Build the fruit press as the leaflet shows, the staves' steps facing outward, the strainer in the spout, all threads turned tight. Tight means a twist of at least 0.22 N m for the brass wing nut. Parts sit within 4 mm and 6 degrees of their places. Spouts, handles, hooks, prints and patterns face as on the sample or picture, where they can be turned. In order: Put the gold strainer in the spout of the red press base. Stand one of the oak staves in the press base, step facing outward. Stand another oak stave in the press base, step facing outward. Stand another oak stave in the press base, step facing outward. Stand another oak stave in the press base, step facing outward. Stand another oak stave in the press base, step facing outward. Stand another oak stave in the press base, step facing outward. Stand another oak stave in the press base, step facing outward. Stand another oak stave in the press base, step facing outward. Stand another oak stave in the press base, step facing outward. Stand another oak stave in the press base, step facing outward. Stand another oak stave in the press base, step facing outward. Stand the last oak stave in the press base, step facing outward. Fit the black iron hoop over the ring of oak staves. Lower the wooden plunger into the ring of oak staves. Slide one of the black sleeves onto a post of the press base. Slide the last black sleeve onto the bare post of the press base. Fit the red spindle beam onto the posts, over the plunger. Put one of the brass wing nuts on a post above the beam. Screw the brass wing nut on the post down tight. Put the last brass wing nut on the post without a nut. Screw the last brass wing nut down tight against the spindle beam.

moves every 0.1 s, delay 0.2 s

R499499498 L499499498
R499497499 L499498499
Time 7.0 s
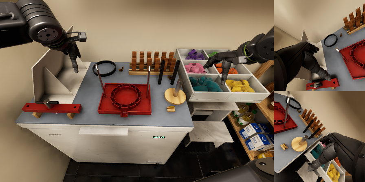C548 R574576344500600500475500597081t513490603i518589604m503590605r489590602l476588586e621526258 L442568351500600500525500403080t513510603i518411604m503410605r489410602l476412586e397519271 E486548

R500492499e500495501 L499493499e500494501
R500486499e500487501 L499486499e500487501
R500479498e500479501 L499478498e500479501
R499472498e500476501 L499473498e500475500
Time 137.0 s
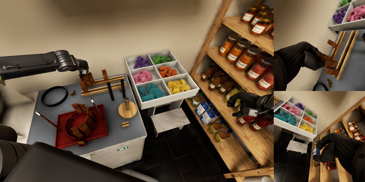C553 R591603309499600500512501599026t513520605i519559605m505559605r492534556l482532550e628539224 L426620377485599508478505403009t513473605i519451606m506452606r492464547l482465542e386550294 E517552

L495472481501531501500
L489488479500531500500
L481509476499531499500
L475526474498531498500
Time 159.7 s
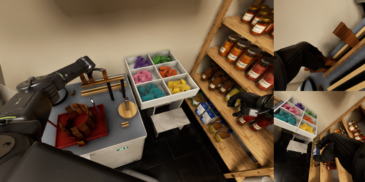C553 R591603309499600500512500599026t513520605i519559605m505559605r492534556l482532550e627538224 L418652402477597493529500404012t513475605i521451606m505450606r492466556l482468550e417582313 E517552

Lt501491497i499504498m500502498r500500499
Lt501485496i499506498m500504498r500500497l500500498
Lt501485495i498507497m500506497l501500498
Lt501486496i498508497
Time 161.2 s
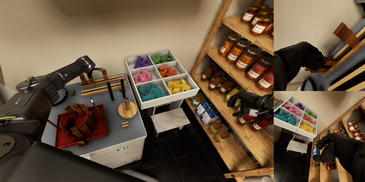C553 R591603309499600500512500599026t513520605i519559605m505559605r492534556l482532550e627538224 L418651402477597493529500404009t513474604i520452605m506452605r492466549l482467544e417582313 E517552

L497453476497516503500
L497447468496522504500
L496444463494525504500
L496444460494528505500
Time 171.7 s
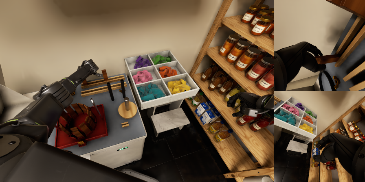C553 R591603309499600500512500599026t513520605i519559605m505559605r492534556l482532550e627538224 L406653398445582483529500404027t513481605i520441606m505441605r492466556l482467550e426590313 E517552

L500500498t500495500i500507500m500505500
Lt500495500i500507500m500506500
Lt500496500i500507500m500506500
Lt500496500i500507499m500506500
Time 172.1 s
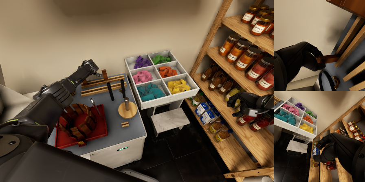C553 R591603309499600500512500599026t513520605i519559605m505559605r492534556l482532550e627538224 L406653398445582483529500404017t513476605i520448606m505446605r492466556l482467550e426590313 E517552

Lt499500500i500502499m500506500
hold
Lt500492498i499505499m500502499l500500499
Lt501486496i499508498m500503497r499500498l500500498
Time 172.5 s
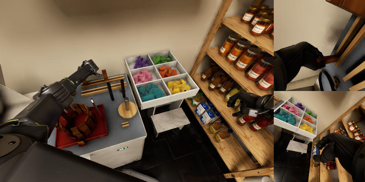C553 R591603309499600500512500599026t513520605i519559605m505559605r492534556l482532550e627538224 L406653398445582483529500404012t513476605i520452606m505452606r492466556l482467550e426590313 E517552

Lt502482494i498509497m499505496l501500498
Lt502484495r500500497l501500498
Ll501500498
Lr500500498
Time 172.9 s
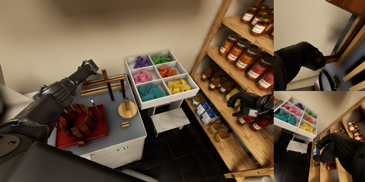C553 R591603309499600500512500599026t513520605i519559605m505559605r492534556l482532550e627538224 L407653398445582483529500404009t513474604i520452606m505452605r491466554l482467548e426590313 E517552

Lr500500498l500500498
hold
L500498499i498509497r500500498l500500498
L500497499
L500494498r500500498l500499498
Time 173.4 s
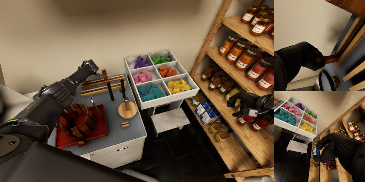C553 R591603309499600500512500599026t513520605i519559605m505559605r492534556l482532550e627538224 L407653398445582483529500404009t513474605i520452606m505452605r492466551l482467546e426590313 E517552

L498487496
L496479491
L491471482501501499500r500499499l500499499e459493483
L487466471501502499500e447488475
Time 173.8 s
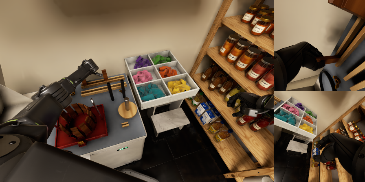C553 R591603309499600500512501599026t513520605i519559605m505559605r492534556l482532550e627538224 L406651398445582483529500404009t513474605i520452606m505452605r492466549l482466544e424590312 E517552

L481464460501504498500
L478464452501504498500
L476463447501504498500t501485495m500505498r499499499
L476463446501504498500
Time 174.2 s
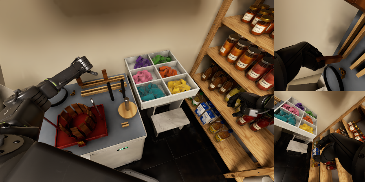C553 R591603309499600500512501599026t513520605i519559605m505559605r492534556l482532550e627538224 L403640390446583486526501404009t513474605i520452606m505452605r492465548l482465543e407586303 E517552

L476463446501504498500
L476463447500505498500
L477463447500504498500
L477463447500504498500
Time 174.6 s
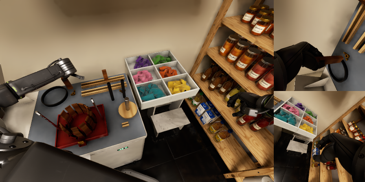C553 R591603309499600500512501599026t513520605i519559605m505559605r492534556l482532550e628538224 L394628372447584491521503402009t512474604i520452606m505452605r491464547l482465543e386571288 E517552

L477464446501504498500e495405467
L476464445501504498500e505411463
L476463445500504497500e511422456
L475463444500504497500e516432450
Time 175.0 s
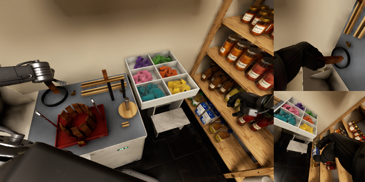C552 R591603310499600500512501599026t513520605i519559605m505559605r492534556l482532550e628538224 L386615354447585496514504401009t512474604i520452606m505451605r491464547l482465543e379539276 E517552

L475463445501503497500e520441446
L476466448501503497500
L484477463
L492488481
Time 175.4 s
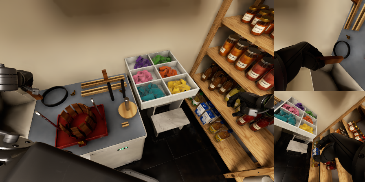C552 R591603310499600500512501599026t513520605i519559605m505559605r492534556l482532550e628538225 L378602335450586500509505401009t512474604i520452606m505451605r491464547l482465543e383513259 E517552

hold
Lt503486496i498510496m500506497r500499500
L499500500
hold
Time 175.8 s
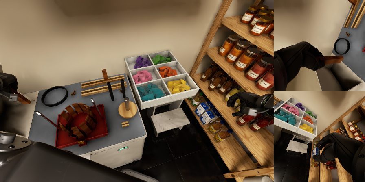C552 R591603310499600500512500599026t513520605i519559605m505559605r492534556l482532550e627538225 L374596326451587502507506400009t512474604i520452606m505451605r491464547l482465543e388506250 E517552

hold
L499499497
hold
L499499499
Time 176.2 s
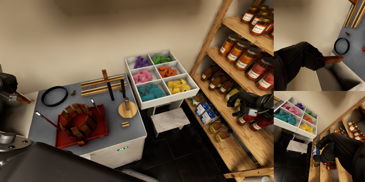C552 R591603310499600500512501599026t513520605i519559605m505559605r492534556l482532550e628538225 L374597326451587501507505400009t512474605i520453606m505452605r491464547l482465543e388506250 E517552

hold
hold
hold
hold
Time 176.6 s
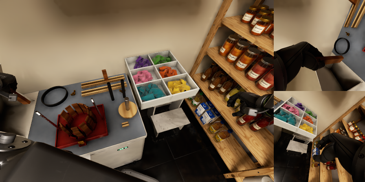C552 R591603310499600500512501599026t513520605i519559605m505559605r492534556l482532550e628538225 L374597326451587501507505400009t512474605i520453606m505452605r491464547l482465543e388506250 E517552

Le497505496
Le491514488
Le487524481
Le485530477
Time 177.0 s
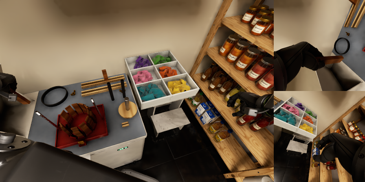C552 R591603310499600500512500599026t513520605i519559605m505559605r492534556l482532550e627538225 L373596326451587501507505400009t512474605i520453606m505452605r491464547l482465543e388506249 E517552

Le485533477
Le486535479
Lt504485496i499509497e487537480
Le489539481
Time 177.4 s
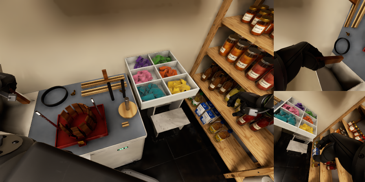C552 R591603310499600500512500599026t513520605i519559605m505559605r492534556l482532550e628538225 L373596326451587501507506400009t512474605i520453606m505452605r491464547l482465543e383515242 E517552

Le491540483
Le493540486
L501499499e494540486
L505499499500503500500e497529490
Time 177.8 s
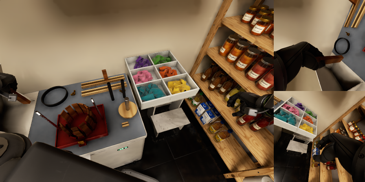C552 R591603310499600500512501599026t513520605i519559605m505559605r492534556l482532550e628538225 L374596326451587501507506400009t513474605i521453606m505452605r491464547l482465543e379529235 E517552

L511500500499507500500e499514496
L520500500498513500500e501501499
L529499501497518500500e501495500
L534497500497524499500
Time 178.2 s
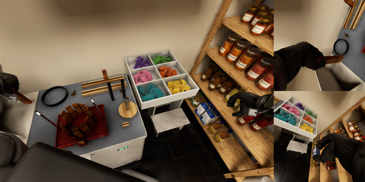C552 R591603310499600500512500599026t513520605i519559605m505559605r492534556l482532550e628538225 L376597326451587503502505400009t513474605i521453606m505452605r491464547l482465543e378540232 E517552

L535494497497527499500
L531487492497530500500
L527481488497531501500
L521475484498531501500e519458482
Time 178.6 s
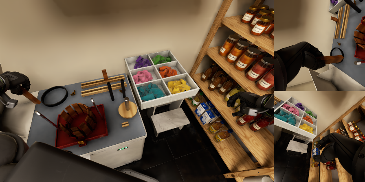C552 R591603310499600500512501599026t513520605i519559605m505559605r492534556l482532550e628538225 L388595327454588513473501404009t513474605i521453606m505452605r491464547l482465543e378537231 E517552

L518472482499530501500e522458481
L515475482500529502500e518476478
L513481484500528502500
L511498487501525501500
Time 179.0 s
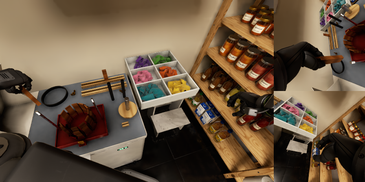C552 R591603310500600500512500599026t513520605i519559605m505559605r492534556l482532550e628538225 L395587322460588527440497420009t513474605i521453606m505452605r491464547l482465543e384524225 E517552

L509516489502522500500
L506537492503518500500t502485495i497510496m500505498
L505551495503514500500e490527505
L504560496503512500500e489527510
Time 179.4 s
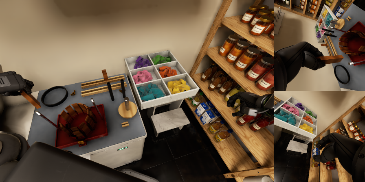C552 R591603310499600500512500599026t513520605i519559605m505559605r492534556l482532550e627538225 L400588318468586539419497442009t513474605i521453606m505452605r491464547l482465543e385528218 E517552

L504563496503511500500e489532511
L503564496503512500500e491543509
Re500505500 L503564496503512500500e494548507
L503561496503511500500e497549504
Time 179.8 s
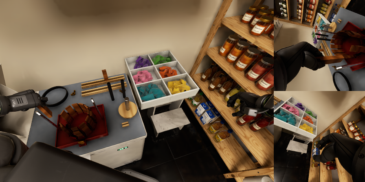C552 R591603310499600500512500599026t513520605i519559605m505559605r492534556l482532550e628538225 L401610317475584548411499455009t513474605i521453606m506452605r491464547l482465543e382539220 E517552

L503556496503509500500e501548505
L503547496502507500500e503540504
L502537497501505500500e503530504
L501524498
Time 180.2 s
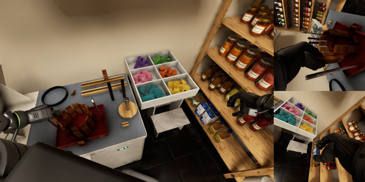C552 R591603310499600500512500599026t513520605i519559605m505559605r492534556l482532550e628539225 L403631316482582554406501466009t513474605i521453606m506452605r491464547l482465543e380557222 E517552

L500514498
L500506499
L500502499t504485495
hold
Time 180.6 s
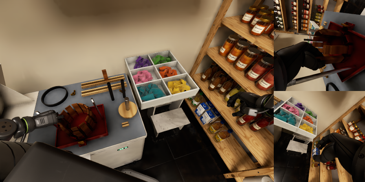C552 R591603310499600500512500599026t513520605i519559605m505559605r492534556l482532550e628539225 L403640316484582555405502470009t513474605i521453606m506452605r491464547l482465543e381565223 E517552

hold
hold
hold
hold
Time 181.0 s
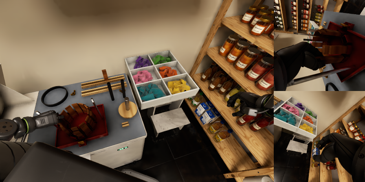C552 R591603310499600500512500599026t513520605i519559605m505559605r492534556l482532550e628539225 L403640316484582555405501469009t513474605i521453606m506452605r491464547l482465543e381566224 E517552

L500499500
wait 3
L501500500
L502500500
L503501500
L503502499
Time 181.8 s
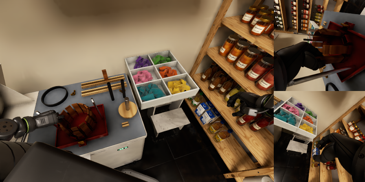C552 R591603310499600500512500599026t513520605i519559605m505559605r492534556l482532550e628539225 L403640316484582555405501469009t513474605i521453606m506452605r491464547l482465543e381566224 E517552

L502503499
L501504499
L500504499
L500505499
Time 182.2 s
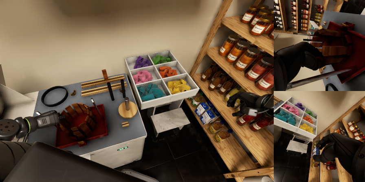C552 R591603310499600500512500599026t513520605i519559605m505559605r492534556l482532550e628539225 L404641316484582555405501469009t513474605i521452606m506452605r491464547l482465543e381566225 E517552

L500506499
L500506499
L500506499
L500506499
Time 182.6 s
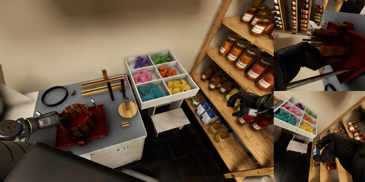C552 R591603310499600500512500599026t513520605i519559605m505559605r492534556l482532550e628539225 L404643316484582555405501470009t513474605i521452606m506452605r491464547l482465543e381567225 E517552

L500506499
L500506499
L500506499
L500506499
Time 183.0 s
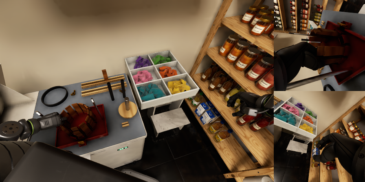C552 R591603310499600500512500599026t513520605i519559605m505559605r492534556l482532550e628539225 L404645316484582555405501469009t513474605i521452606m506452605r491464547l482465543e381569225 E517552

L500506499
hold
hold
hold
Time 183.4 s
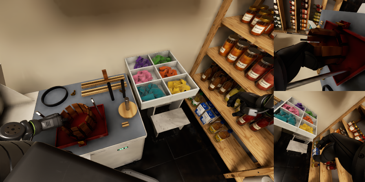C552 R591603310499600500512500599026t513520605i519559605m505559605r492534556l482532550e628539225 L404648316484582555405501469009t513474605i521453606m506452605r491464547l482465543e382571225 E517552

L500500499t502488496i498508497m499504498
Lt501495499i499503499m500502499
Lt500501500i500499500m500499500
Lt500501500i500499500
Lt500501500i500498500m500498500
Lt501502500i500498500m500497500
Lt501505500i500494500m500494500r500500501l500500501
Lt500507500i499490499m500492500r500502503l500500502
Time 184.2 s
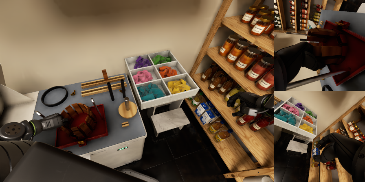C552 R591603310499600500512500599026t513520605i519559605m505559605r492534556l482532550e628539225 L404648316484582555405501469013t513476605i521450606m506450606r491464547l482465543e382571226 E517552

Lt499504500i499492499r500503504l500501502
Lt499500500r500501504l501502504
Li500499500r500500503l500501503
Lr500500504
